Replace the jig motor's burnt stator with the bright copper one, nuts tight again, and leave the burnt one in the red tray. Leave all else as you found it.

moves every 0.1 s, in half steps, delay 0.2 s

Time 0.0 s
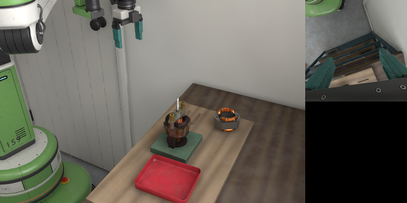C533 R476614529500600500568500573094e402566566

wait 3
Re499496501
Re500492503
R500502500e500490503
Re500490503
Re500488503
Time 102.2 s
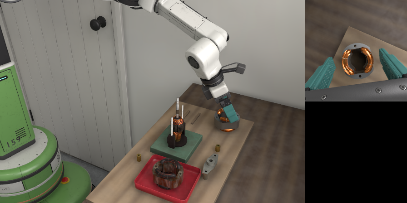C533 R560651464545589504508500400094e481562515

R500530500
R499522501
R500512500
hold
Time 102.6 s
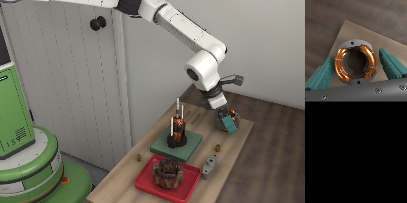C533 R560661464545589504508500400094e481569512

hold
R499498501500500500460
R499498501500500500460
R500498500500500500460
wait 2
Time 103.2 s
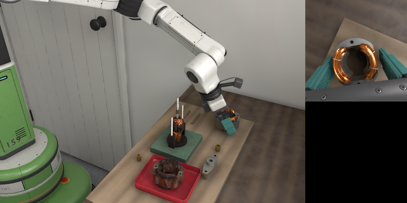C533 R560662464545589503508500400094e481569512

R500500500500500500460
R500500500500500500460
R500500500500500500490
R500500500500500500490
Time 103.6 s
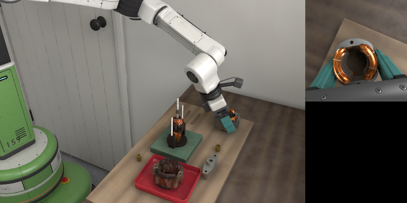C533 R560662464545589503508500400076e481569512

R500500500500500500490
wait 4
R499478501500498500500e504480504
R497452500500492500500
R495416497500484500500
R482396492500476500500
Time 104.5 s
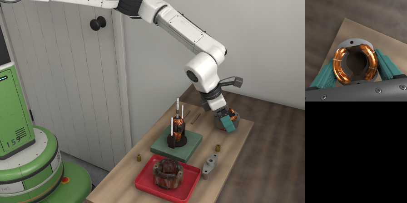C533 R560658464545589505510500401076e481566512

R471388485500472500500e503452516
R459392478500470500500e498474515
R448400471501468499500e496488511
R438406466501466499500e500498500
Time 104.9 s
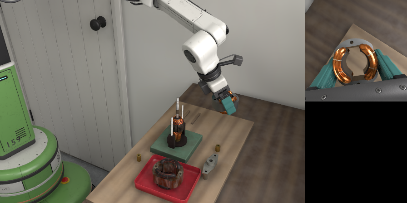C533 R554637461543589513529500404076e482557516

R430416460500466500500e505498490
R423426456500466500500e510500481
R418436455500464500500e515496471
R415448452500462500500e519490462
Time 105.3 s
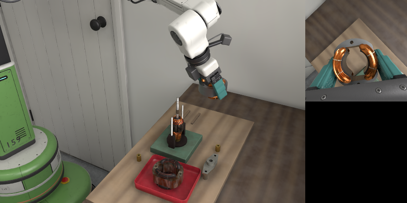C533 R540620454539589523551500414076e482556515

R418462455501462499500e521492452
R425478457501462499500e520496450
R437496465500462500500e517500453
R451512474500462500500e514500458
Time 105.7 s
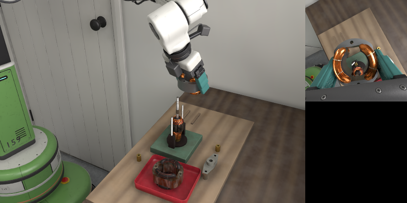C533 R523613444532589533572500431076e486555506

R468528485500470500500e511498467
R483540493500480500500e507494478
R494550500500488500500e504500486
R499552499e504498486
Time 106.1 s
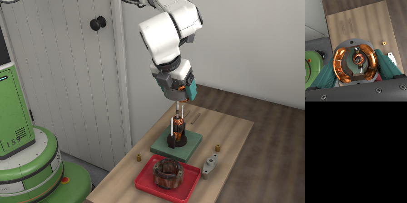C533 R516618441524589539585500447076e488556500

R499544499e502504490
R499528499e500508494
R499512501e500504497
R500500500
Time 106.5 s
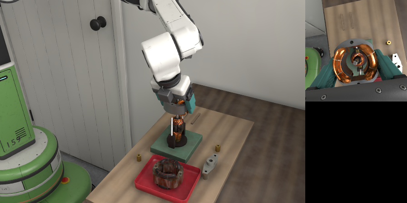C533 R516628441523589539587500450076e489556497

hold
R499496499
hold
R499500499
R500504500
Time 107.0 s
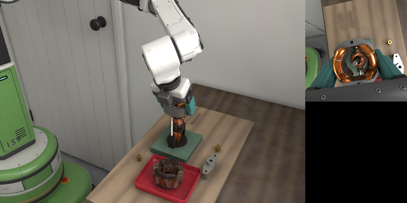C533 R516630441523589539587500450076e489557497

R500506500
R499506501
R497506500
R499504499
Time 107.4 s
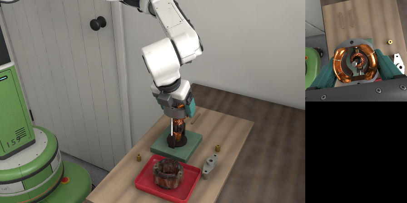C533 R516631441523589539587500450076e489558497

R499500499
hold
hold
R500496500
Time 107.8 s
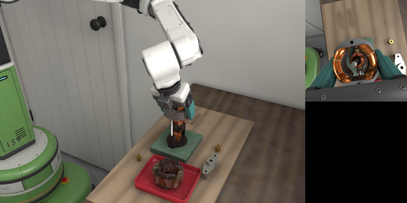C533 R516633441523589539587500450076e489559496

R500498500
R500510500
R499522501
R497528500
R499530499
R499532499
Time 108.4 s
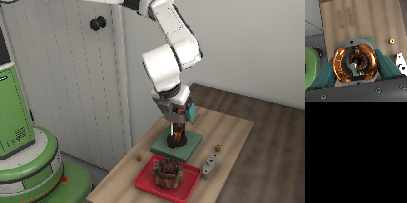C533 R516636441523589539587500450076e488560496

R500532500
R500526500
R499522499
R499516499
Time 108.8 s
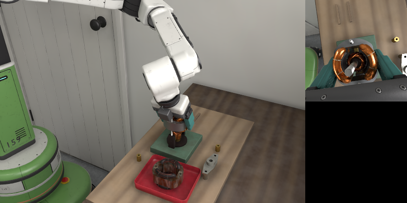C533 R516643441523589539587500450076e488565495

R500510500
R499504501
hold
hold
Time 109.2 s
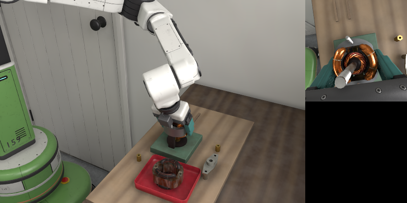C533 R516648441523589539587500450076e487568494

R499502501500500500514
hold
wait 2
R500502500
hold
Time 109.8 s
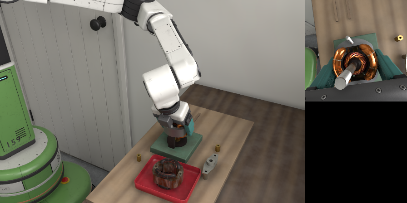C533 R516648441523589539587500450081e487568494

hold
hold
R500474500
R500448500e507468507
R500430500e509454508
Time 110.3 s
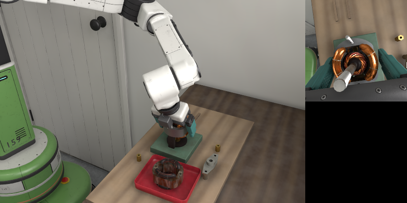C533 R516648441523589539587500450090e487568494

R499426496499500501460
R495428483493500507500
R497438463485500510500
R503458431479500513500
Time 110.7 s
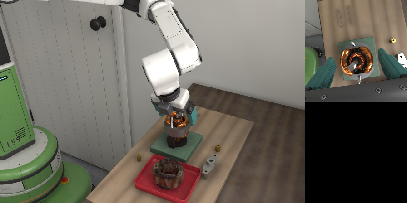C533 R516634440522590538587500450090e489558497

R516480406477500513500
R536506402475500514500
R556526416475500514500
R572546442477500513500e499532453
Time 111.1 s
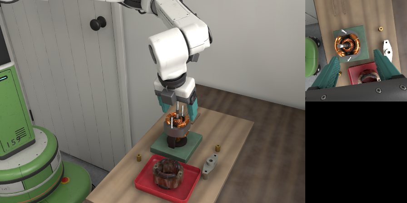C533 R517627425514596524587500450063e490560489

R575562464478500511500e495534459
R564574481481500509500
R547578490483500507500
R528568499487500503500
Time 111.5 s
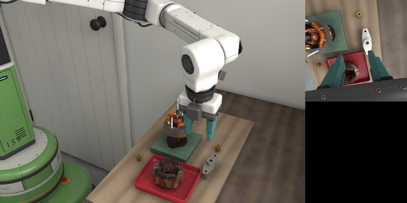C533 R530635414505599510587501450050e490565481

R514550501491500502500
R504528502
hold
hold
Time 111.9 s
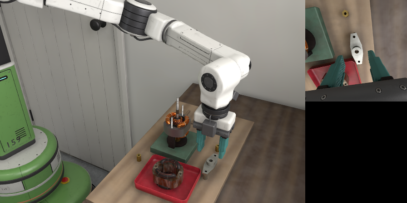C533 R537649413500600500587501450050e487574476

hold
hold
hold
R500518500
R500536500500502500500
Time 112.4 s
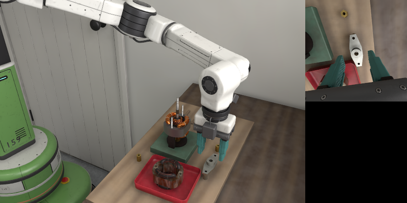C533 R537650413500600500587500450050e487574476

R500542500
R500536500
R499528499
R500520500
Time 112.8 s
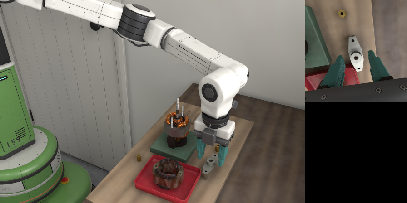C533 R537656413500600500586500449050e486577475

R500510500
hold
R500500500
R500500500500500500460
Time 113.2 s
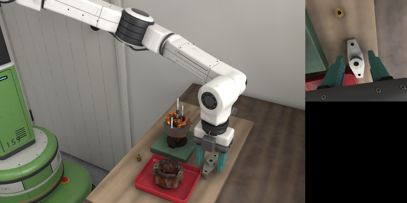C533 R537660413500600500586500449050e485579473

R500500500500500500460
R500498500500500500460
R499498501
R499498501500500500460
R500500500500500500464
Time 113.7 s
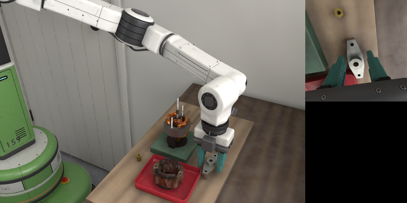C533 R537660413500600500586500449040e485579473

hold
hold
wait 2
R500480500
R499456501e510474520
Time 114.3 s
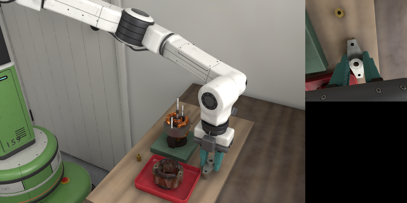C533 R537660413500600500586500449030e485579473

R498428507
R496412511
R492404521
R484402530
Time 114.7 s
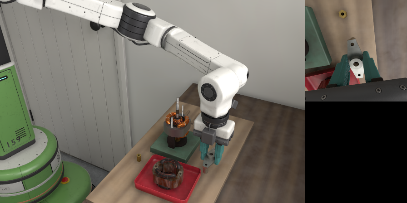C533 R537652413500600500586500449030e487575477

R478406541e503458567
R471412549e500458569
R462422557e492466576
R454430562e485474580
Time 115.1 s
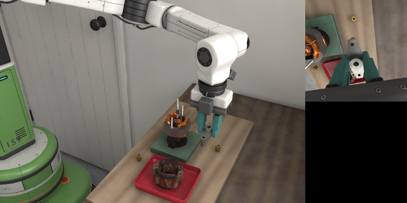C533 R533630421501600500586499449030e488564492

R444444566e479478582
R438458563
R443482550
R453502534
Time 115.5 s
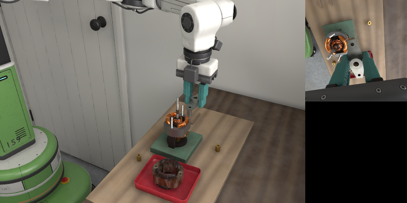C533 R525618432501600500586499449030e486560505

R472516517
R491520505
R500516500
hold
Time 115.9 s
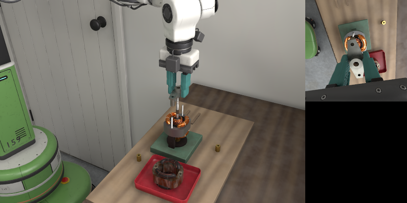C533 R515617440500600500586500449030e481562515

hold
hold
R499506501
R499512501
R500518500
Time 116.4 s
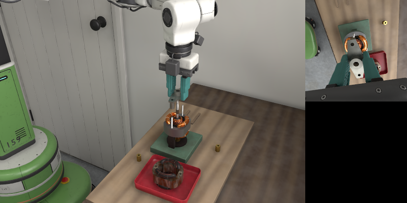C533 R515619440500600500586500449030e481563515

R500518500
R499522499
R500524500
R500524500
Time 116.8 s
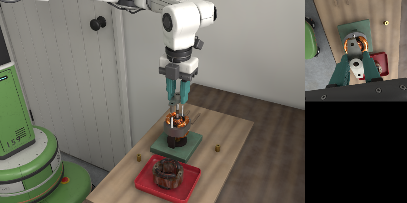C533 R515622440500600500586500449030e481565515

R500518500
R499518501e499504501
R499518501e499504501
R500518500e499506499
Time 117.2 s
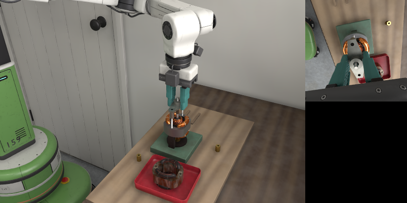C533 R515627440500600500586500449030e480568514

R500516500
R500514500
R500512500
hold
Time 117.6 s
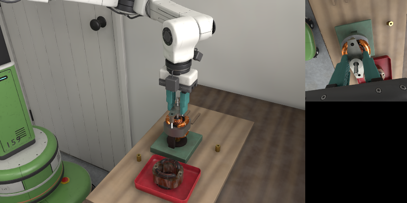C533 R515632440500600500586500449030e480569514

hold
hold
R500508500
R499516501
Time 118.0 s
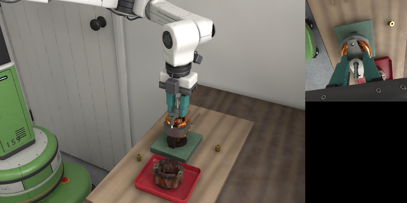C533 R515633440500600500586500449030e479570514

R497516500
R500512500
hold
R500502500
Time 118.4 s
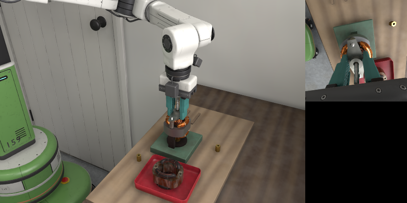C533 R515636440500600500586500449030e479571514

hold
hold
R500502500500498500510
hold
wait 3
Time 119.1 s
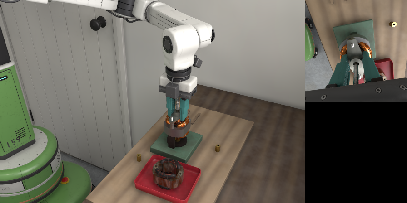C533 R515636440500600500587500450030e479572514

hold
hold
hold
R497476500
R497452497500502500488
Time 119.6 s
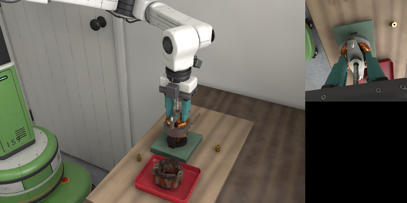C533 R515637440500600500587500450040e479572514

R494436490
R486440478499496501500
R473462463500474500500e514486480
R462488454500448500500e512502474
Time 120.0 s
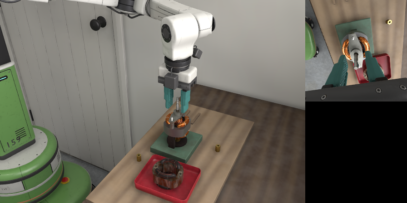C533 R514627438500600500586500450034e480568514

R457508458500420500500e504522475
R458516468500402500500e497536479
R459522475500392500500e491544484
R458526476500390500500e487550485
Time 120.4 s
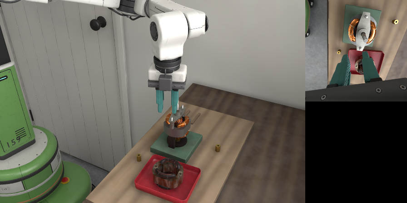C533 R506625430500600500600500491028e482568509

R457532482499390501500e482556486
R456536486500390500500e477560489
R457542490500390500500e471564491
R459546493500390500500e468562494
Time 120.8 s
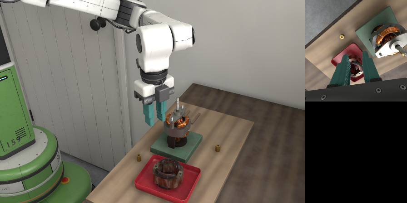C533 R496632425500600500570500572028e478582506

R463554498499390501500e472546501
R466558501500392500500e466548501
R474560501500398500500e458560497
R482558500500408500500e452564494
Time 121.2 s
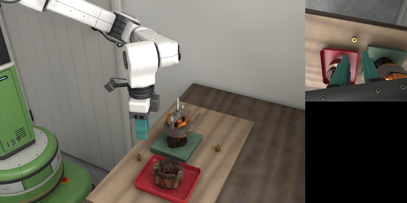C533 R489641424500600500507500600028e473591505

R489548502500426500500e459550493
R493534501500448500500
R499518501500472500500
hold
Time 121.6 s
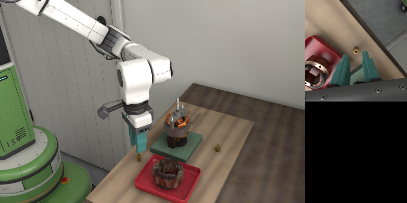C533 R486653424500600500449500586028e464603504

hold
hold
R499518499
R499538499
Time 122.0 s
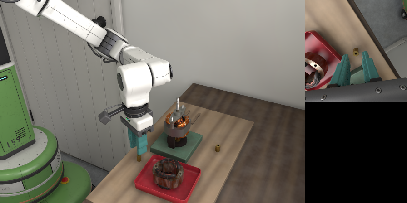C533 R486654425500600500442500582028e462605504

R499540499
R500530500
R500516500
hold
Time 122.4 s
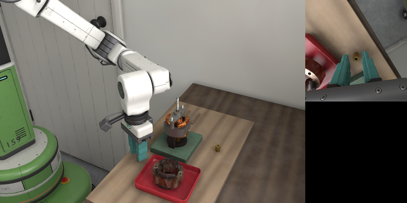C533 R486661424500600500443500582028e460608503

hold
R499498501500500500472
hold
R500500500
hold
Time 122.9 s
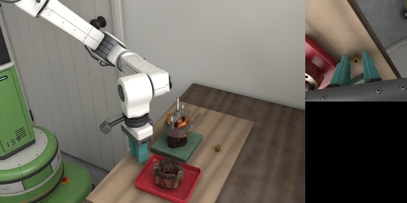C533 R486662425500600500443500582028e459608503

hold
hold
hold
hold
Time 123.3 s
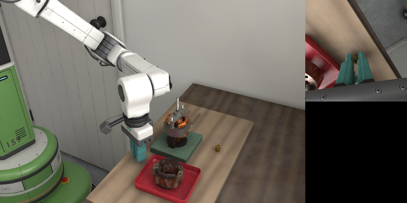C533 R486662425500600500443500582013e459608503

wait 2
R500476500500494500500
R503450500500488500500e514488501
R515426505500476500500e532466506
R528410510500464500500e553438512
R542404514499456501500e566412517
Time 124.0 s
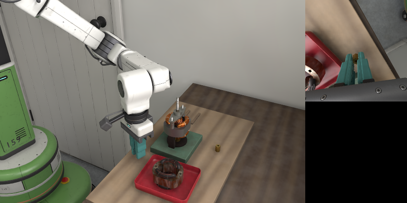C533 R486657424500600500439500579012e461607503

R551408516500456503500e567400518
R565414520500454500500e553410515
R571422520500450500500e539422511
R568440520500444500500e528438507
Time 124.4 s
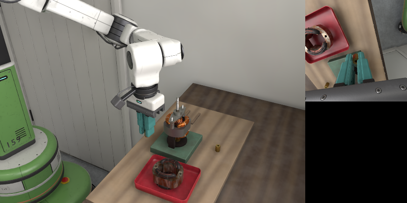C533 R494638427500600500419500559012e473590506

R563460519500442500500e517462504
R540488512500456500500e504490499
R518508505500472500500e497506500
R504512502501486499500
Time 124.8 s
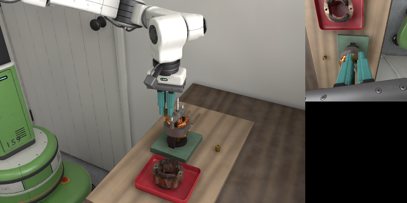C533 R508626431500600500403500523012e479578508

hold
hold
R497506500
R497512500
